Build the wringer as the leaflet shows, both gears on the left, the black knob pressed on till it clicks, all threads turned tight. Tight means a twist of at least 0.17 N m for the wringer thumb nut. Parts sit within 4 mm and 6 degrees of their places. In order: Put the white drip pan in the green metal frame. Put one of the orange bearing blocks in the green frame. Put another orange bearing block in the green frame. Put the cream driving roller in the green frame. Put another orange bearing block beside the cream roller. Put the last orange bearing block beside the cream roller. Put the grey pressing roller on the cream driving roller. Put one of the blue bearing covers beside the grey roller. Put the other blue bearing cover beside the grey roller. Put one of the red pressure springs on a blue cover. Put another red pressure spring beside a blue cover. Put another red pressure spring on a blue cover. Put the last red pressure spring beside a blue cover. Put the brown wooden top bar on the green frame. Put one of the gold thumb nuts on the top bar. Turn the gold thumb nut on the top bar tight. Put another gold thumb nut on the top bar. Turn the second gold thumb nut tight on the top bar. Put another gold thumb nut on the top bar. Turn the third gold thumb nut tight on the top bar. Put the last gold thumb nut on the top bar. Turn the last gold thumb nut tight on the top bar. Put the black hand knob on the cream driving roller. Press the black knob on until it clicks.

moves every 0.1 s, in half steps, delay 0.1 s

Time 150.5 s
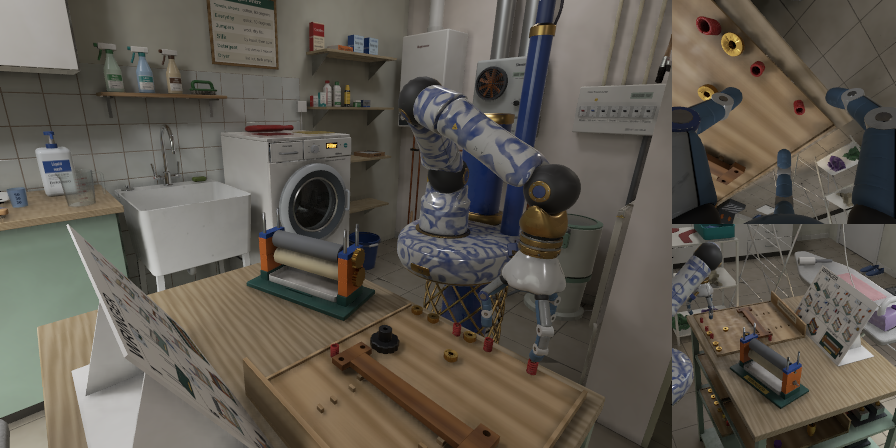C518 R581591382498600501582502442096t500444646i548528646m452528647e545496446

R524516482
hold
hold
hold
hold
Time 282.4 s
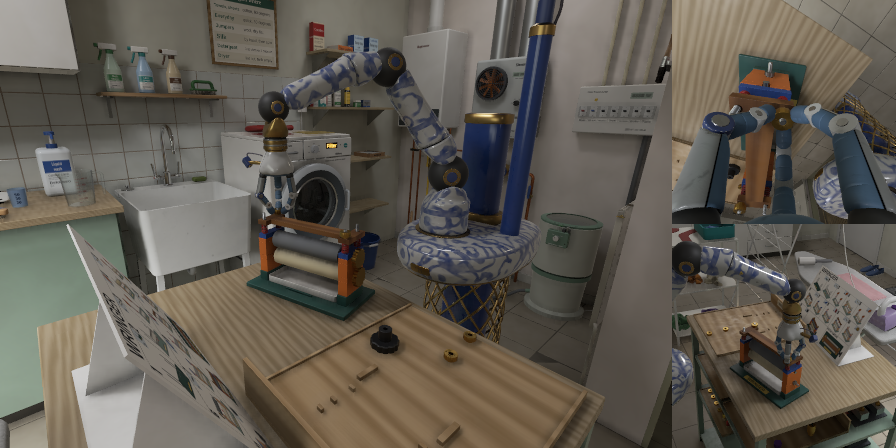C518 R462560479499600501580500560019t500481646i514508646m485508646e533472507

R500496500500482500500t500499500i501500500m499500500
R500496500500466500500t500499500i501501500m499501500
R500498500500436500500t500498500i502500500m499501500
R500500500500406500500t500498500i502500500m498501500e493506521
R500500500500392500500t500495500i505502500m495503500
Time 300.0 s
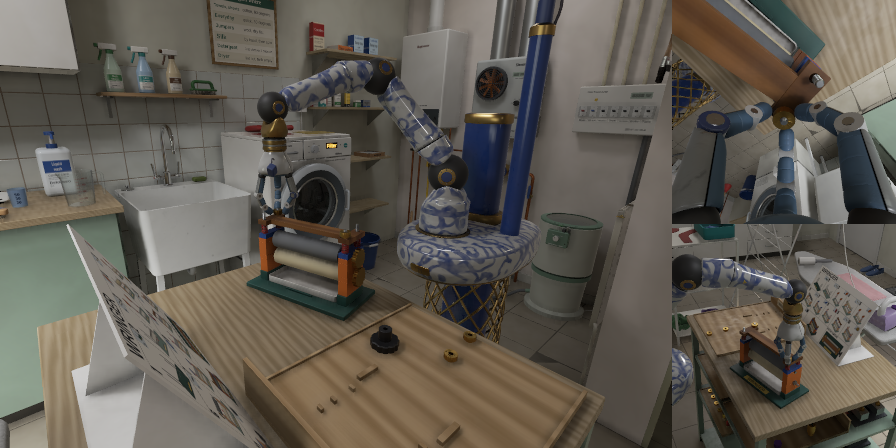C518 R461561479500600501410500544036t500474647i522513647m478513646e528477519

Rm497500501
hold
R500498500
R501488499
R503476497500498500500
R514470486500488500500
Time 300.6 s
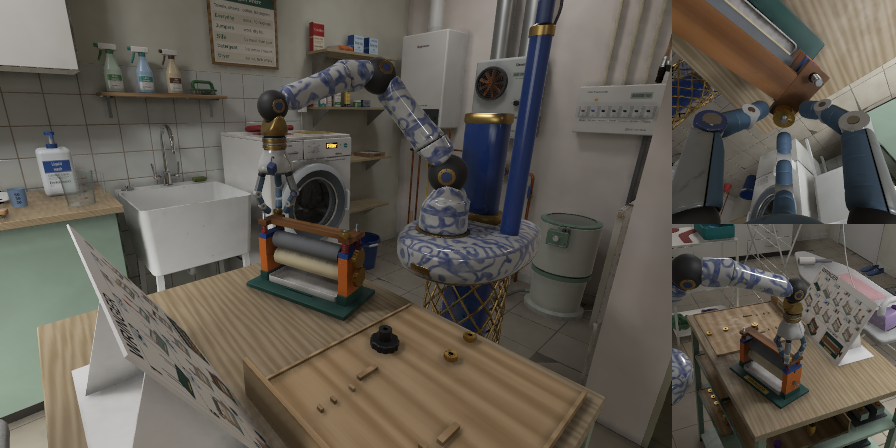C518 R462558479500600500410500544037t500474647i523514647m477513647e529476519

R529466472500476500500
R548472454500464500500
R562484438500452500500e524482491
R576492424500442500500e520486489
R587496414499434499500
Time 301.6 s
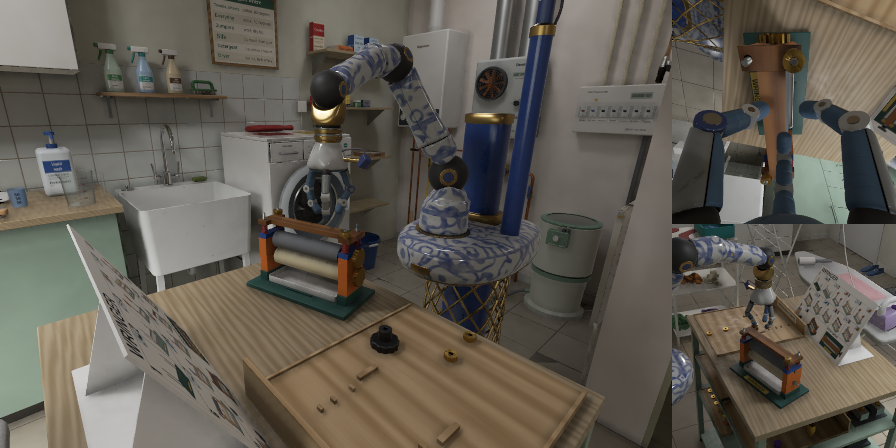C518 R500552440499600501417500444037t500474647i523514647m477513647e537470509

R590514408499430499500e475516457
R584536414499434499500e467524451
R579560421499438499500e460534441
R575574425499442499500e459542434
R575578425499442499500e463546424
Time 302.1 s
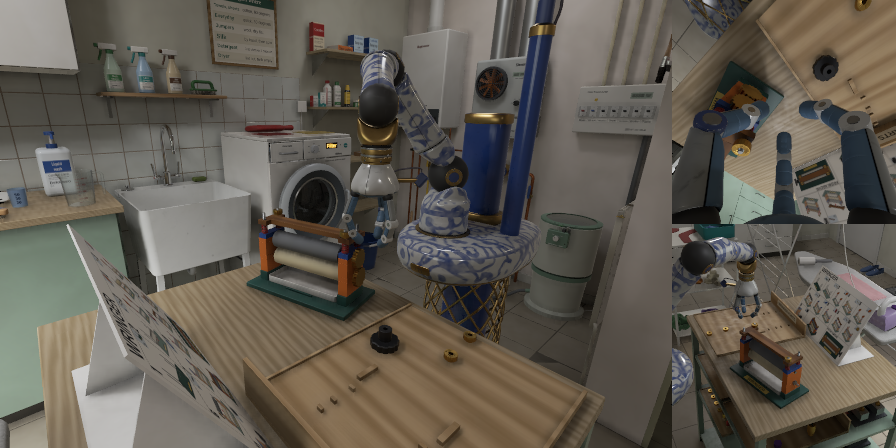C518 R522564417499600502464501407037t500474647i523514647m477513647e528477493

R574578426497444500500e471550417
R574580426499444501500e478556413
R571576429500446500500
R565570432499448499500
R559562440497454500500
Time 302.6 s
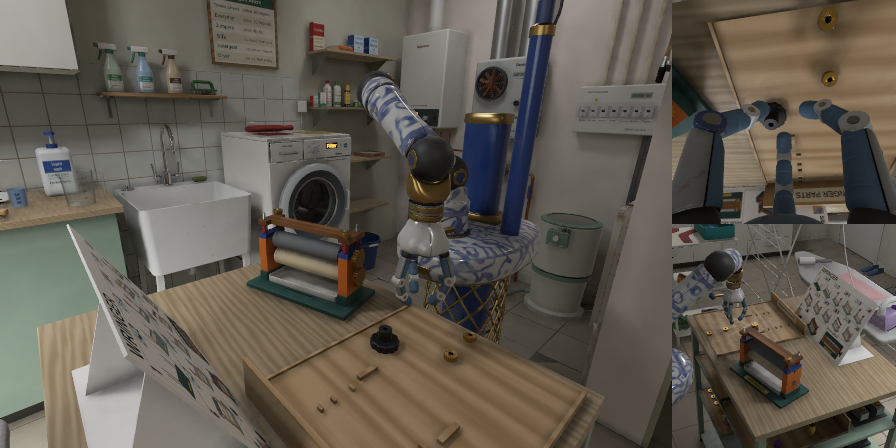C518 R541584397499600502516502401037t500474647i523514647m477513647e524492470

R549554450497460500500
R539542460497470500500e504542452
R529532469499478501500
R517518483499486501500
R507506493
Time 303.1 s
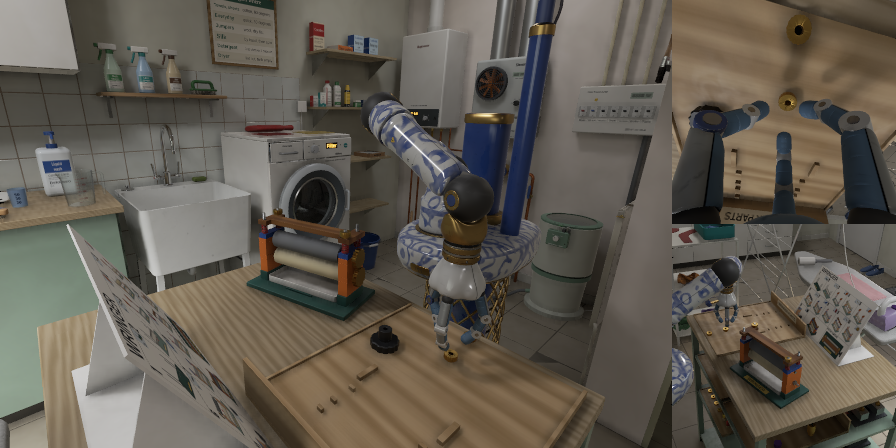C518 R551595387498600501541502409037t500474647i523514647m477513647e526502457

hold
hold
R500514503500500497500
R501526504500498497500
R501530504
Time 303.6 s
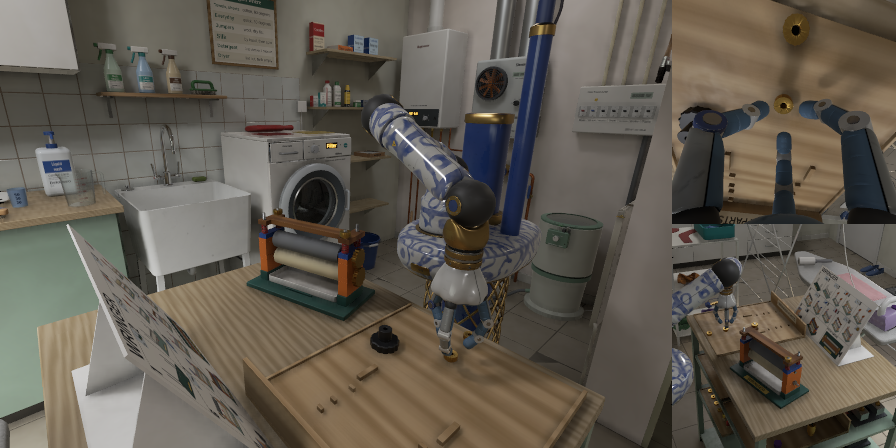C518 R551599388499600501542501409037t500474647i523514647m477513647e525504457

R501528501
R501524501
R500518500
hold
R499502501
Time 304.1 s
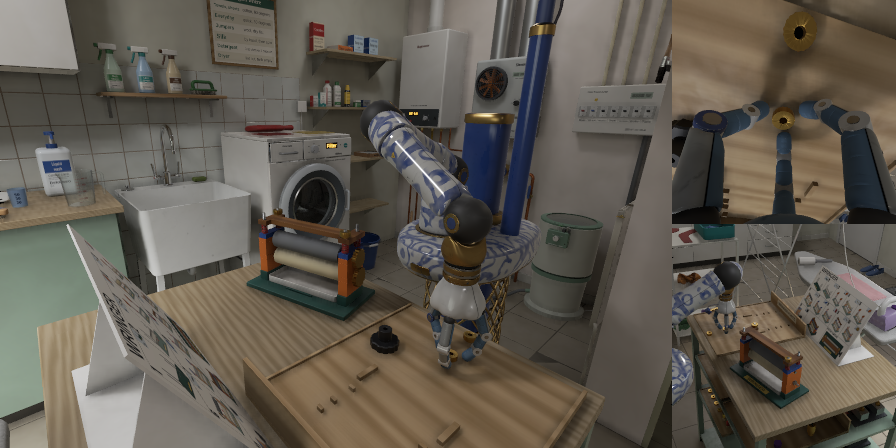C518 R551604388499600501542501409037t500474647i523514647m477513647e525506455

hold
hold
Rt500503500i498498500m503498500
Rt500506500i496497500m505497500
Ri496497500
Rt500506500i495497500m505497500
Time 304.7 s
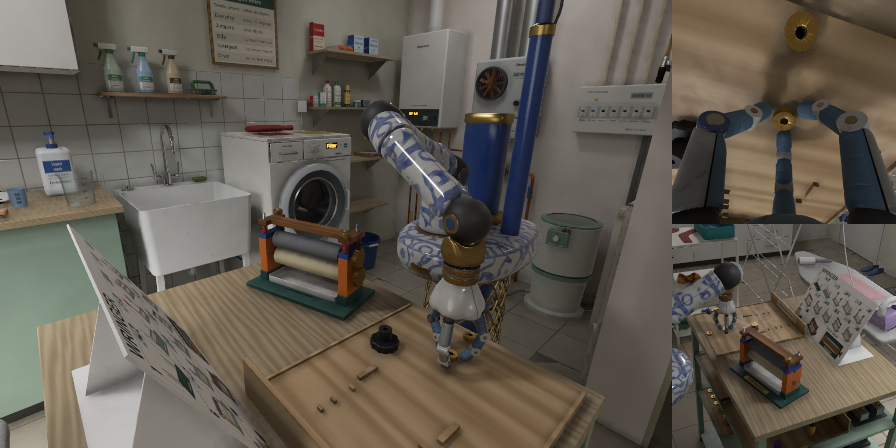C518 R551604388499600501542501409029t500478647i520511647m481511647e525506455

Rt500506500i495497500m505497500
Rt500506500i495497500m505497500
Rt500501500i498499500m505497500
Rt500503498i495497497m505497497
Rt500508496i490494495m510494494
Rt500511495i487493493m512493493
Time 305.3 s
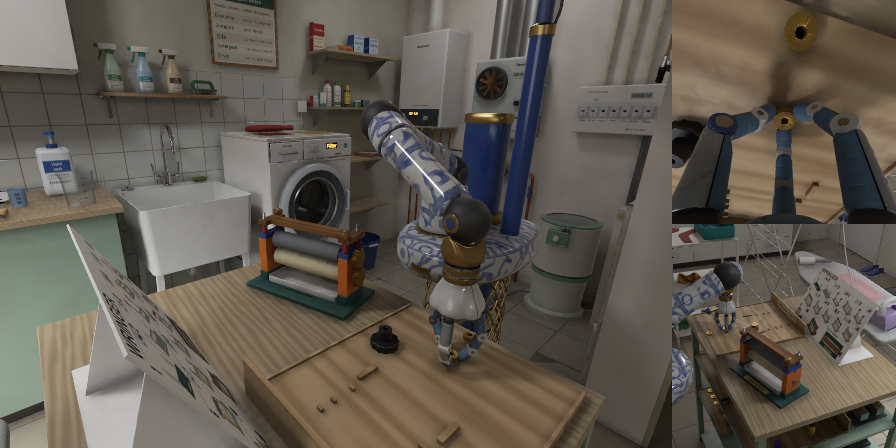C518 R551604388499600501542501409020t500482647i517509647m485509647e525506455

Rt500509496i490495495m510495495
Rm509495495
hold
Ri490494495m509494495
hold
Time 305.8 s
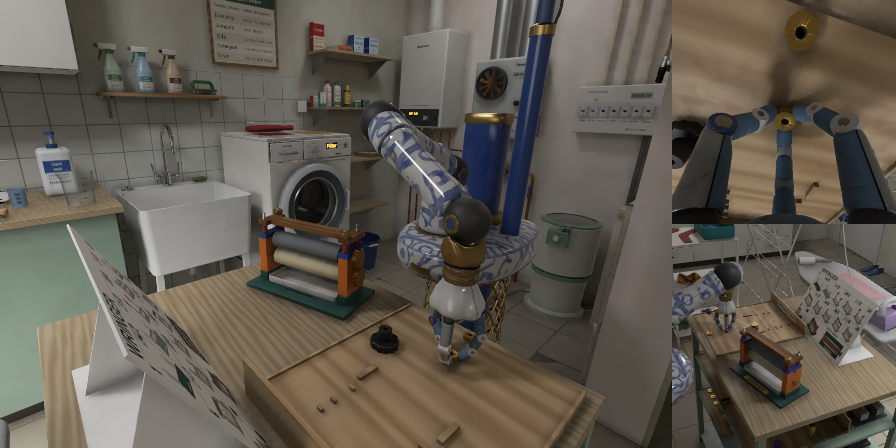C518 R551604388499600501542501409019t500483647i516509647m485509647e525506455

R500496500
R497482503500496500500
R493466510500488500500i489493494m510494494
R484454524500470500500e484480535
R472446540500452500500t500509496m511493494e475478552
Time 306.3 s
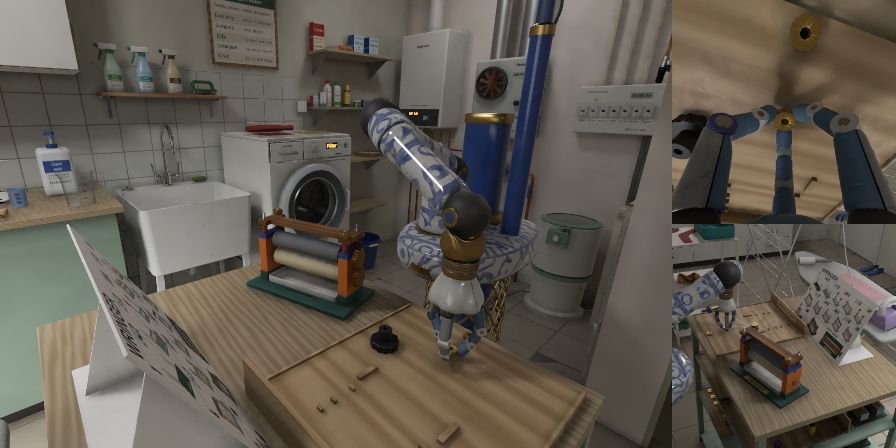C518 R550599389499600500548501412019t500483647i516509646m485509646e523503460

R461438554500436500500i488493494e469472569
R456432564500424500500t500511495i486492493m512492494e467472581
R450426573501414501500e466476591
R445424578503408500500
R443426582503404500500m513492493
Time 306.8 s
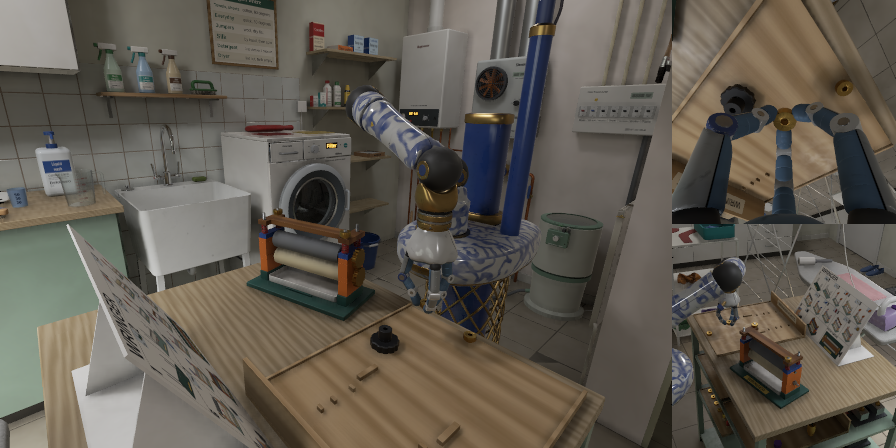C518 R539581406498600500592502462019t500483647i516509646m485508646e515495483

R442428584503400500500e471500603
R442428584503400500500e473514601
R440430582503400500500e477520597
R443434580503404500500e483524589
R448440575503412500500e486528578
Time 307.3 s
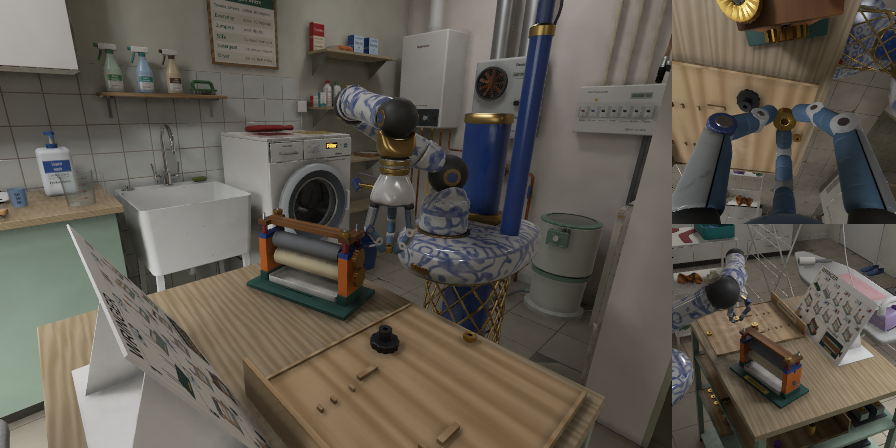C518 R524562428498600500587502550019t500483647i516509646m485508646e508498510

R452454568503420500500
R458470560503428500500
R465488547503440500500
R474502536501454499500
R485506520501474499500
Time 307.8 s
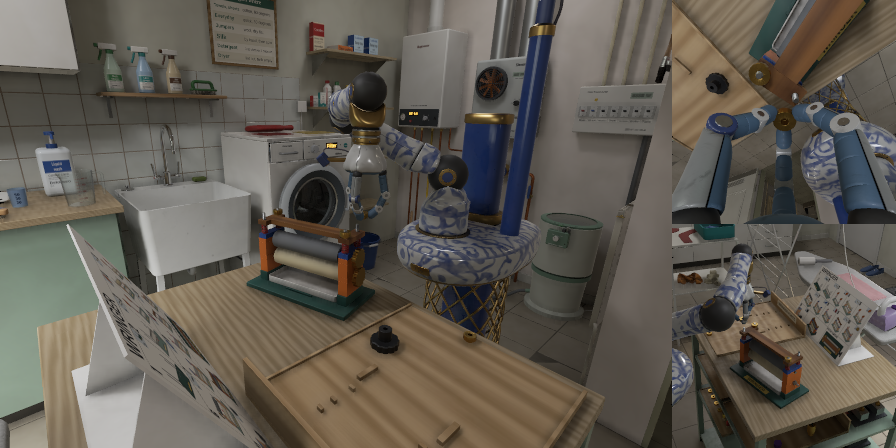C518 R513553444498600500538500593019t500483647i516509646m485508646e506507524

hold
R500500500501500501500
R500500500
hold
R501504499500500503500
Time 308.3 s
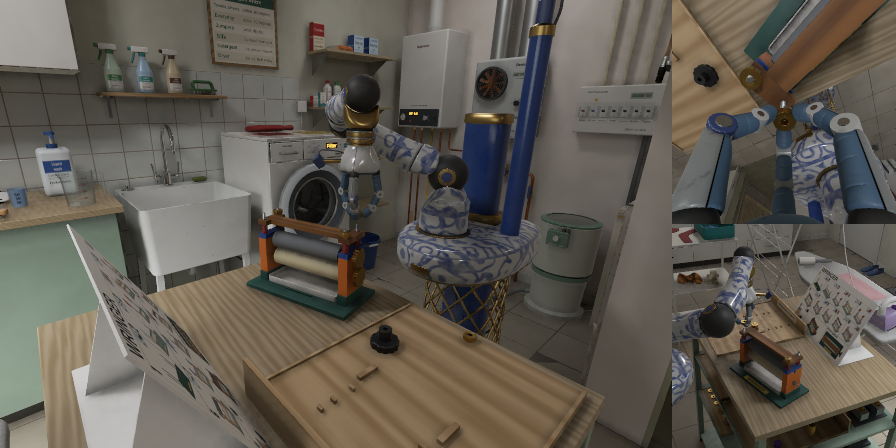C518 R512554446498600501531500595019t500483647i516509646m485508646e505507525

R501510499498500507500
R501512499i487491493m513493494
R500510500
R500510500499500501500
R500510500
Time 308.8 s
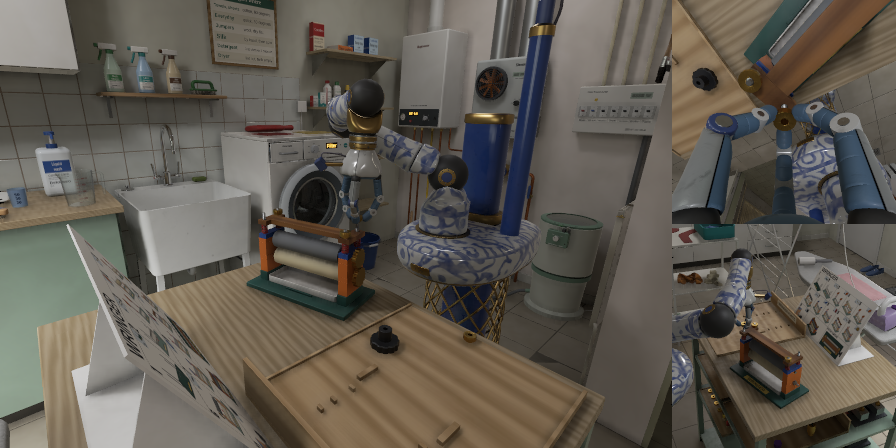C518 R512557446495600500531501595019t500483647i516509646m486509646e505508525

R500512500
R500512500
R500512500
R500510500
R500510500
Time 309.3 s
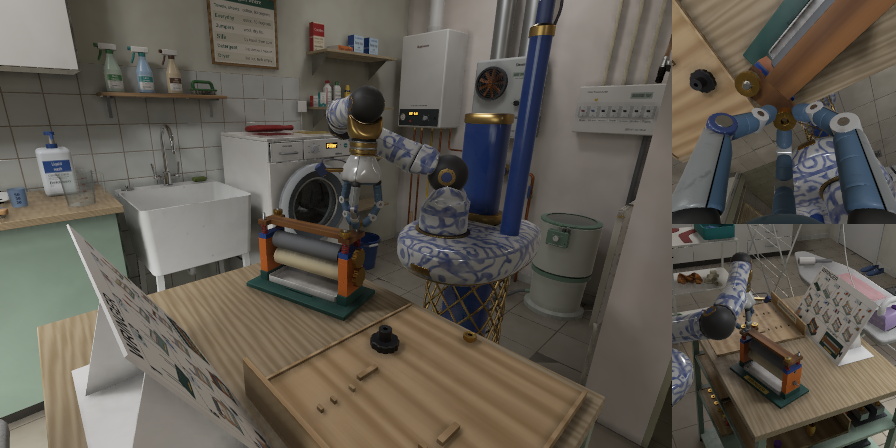C518 R512560446495600500531502595019t500483647i516509646m486509647e505509525

R500506500
hold
hold
R499502501501520496500t500513494i484490491m514491492e499502499
R497500503500544492500
